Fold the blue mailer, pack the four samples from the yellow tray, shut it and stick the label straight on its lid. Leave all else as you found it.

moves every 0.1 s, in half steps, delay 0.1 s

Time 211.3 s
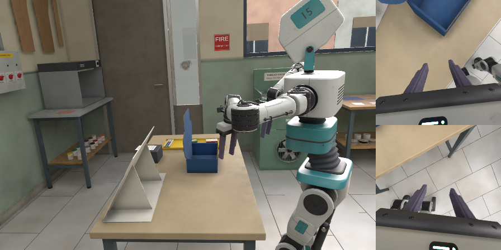C516 R614636646487598511566500576067e677542683 L539625548490598514579500561059e542557463

R502500500 B513499434
B514499429
B514499425
R500500500500502500500 B514499422
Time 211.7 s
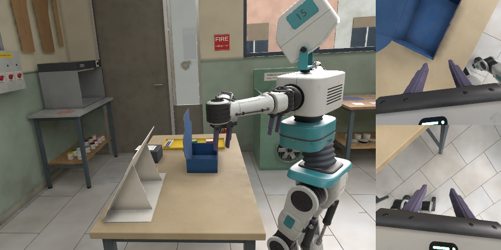C516 R630636656490598514579500561067e699542678 L537625574493599516590500544059e523557490

L502500500 B515499420
B515499419
B515499417
L500500500 B516499417
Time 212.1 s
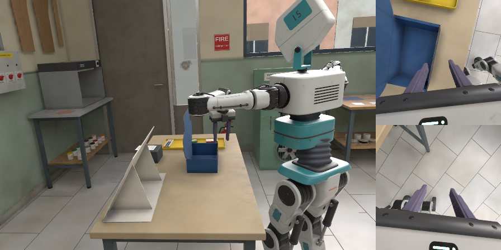C516 R648636661493598516591500542067e724542667 L540625601496599517597500524059e508557528

B516499417
B515499418
B515499420
B515499422
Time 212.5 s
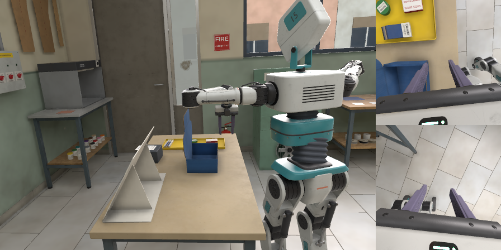C516 R671636663497598517598500518067e746542650 L551625632500599517600500499059e501557569

B514499425
B513499429
B512499434
B511499439
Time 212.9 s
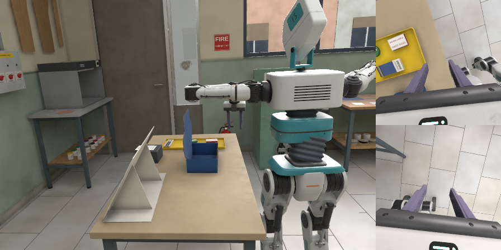C516 R694636659501598517600500492067e761542630 L571625660505599516596500473059e505557607

B510499445
B510500451
B509500457
L498500500 B507500463
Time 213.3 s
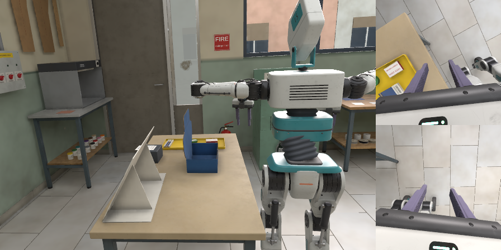C516 R709636653504598517597500475067e770542613 L587625675507599515590500457059e513557634

B505500470
R500500500 B504500478
R498500502500498500500 B503500486
L498500500500498500500 B501500493
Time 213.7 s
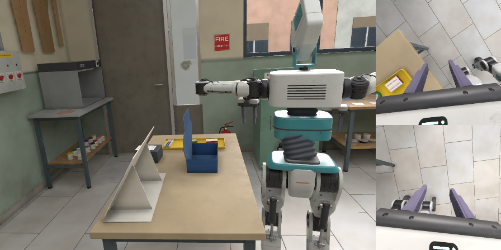C516 R716636649506598516594500466067e773542603 L597625682509599515586500449059e520557648

B500500500
B501500507
B503500513
B504500518
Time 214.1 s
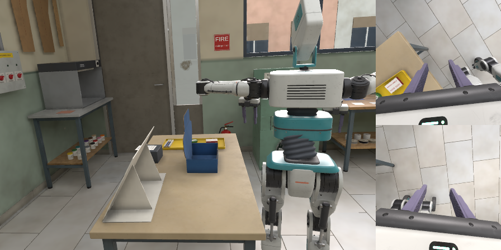C516 R716636649506598516594500467067e773542603 L597625682509599515586500449059e520557649

B505500524
L498500500 B507500530
B508500535
B509500540
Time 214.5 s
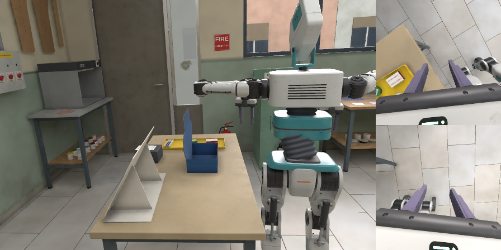C516 R712636656505598517596500473067e772542615 L590625681508598515589500455059e516557642

R500500502 B509501546
B510501551
R498500500 B512501556
L500500498 B513500560
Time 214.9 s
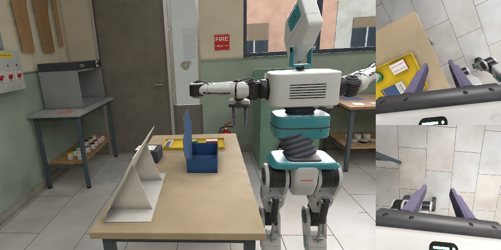C516 R702636670502598517599500487067e767542636 L578625677506598516595500468059e509557628

B514500564
B514501568
R498500500 L498500500 B515501571
B515501574
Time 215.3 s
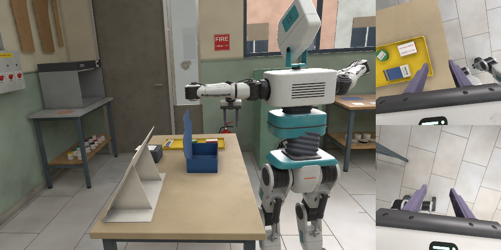C516 R684636685499599517600500506067e755542665 L562625669502599517599500487059e504557608

B516501577
B517502579
B518502581
B517501583
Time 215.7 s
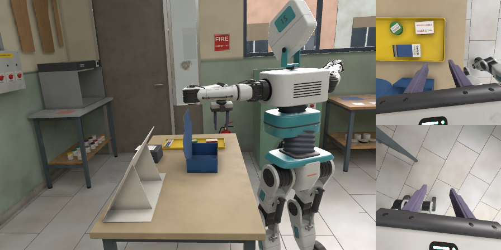C516 R660636699495599516596500529067e733542696 L544625655498598517600500510059e502557582

B517501585
L500500498 B518501585
B518501585
R498500502 B518502585
